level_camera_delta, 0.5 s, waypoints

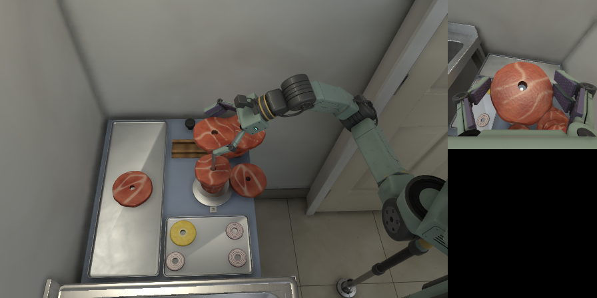R 3 756 541, -82 57 -9, -17 -8 98, 110. Base. Camera 1089, 4 84 54, 100 -4 0

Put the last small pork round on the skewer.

R501609499500500500496 B500500500
